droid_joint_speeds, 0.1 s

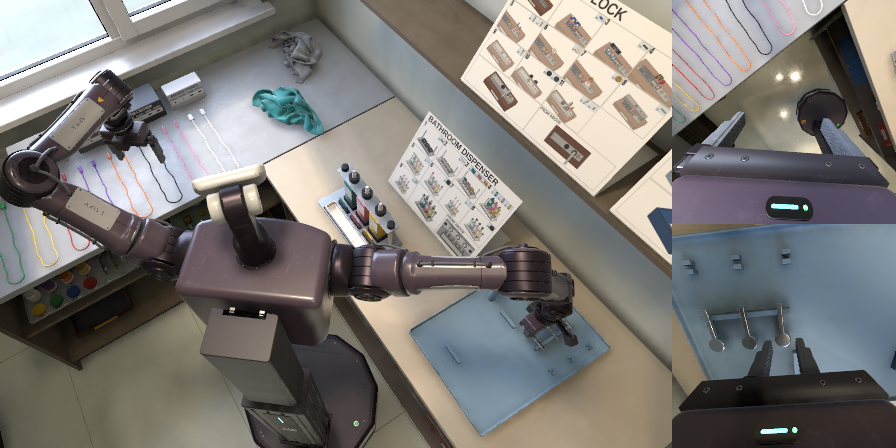R joints 10 111 -80 86 -21 24 -133, 148 -678 841, 0 0 -100, -61 79 0, 33. L joints -2 136 1 104 -75 44 111, 399 442 1180, 0 0 -100, 0 -100 0, 110. Torso joints 768. Base. Camera -359 -270 2190, 50 12 -86, 13 -99 -6

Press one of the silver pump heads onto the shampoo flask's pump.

[0.00, -0.03, 0.00, -0.01, 0.00, -0.01, 0.00, 0.70, 0.00, 0.00, 0.00, 0.00, 0.00, 0.00, 0.00, 0.00, 0.000, 0.000, 0.000, 0.00]
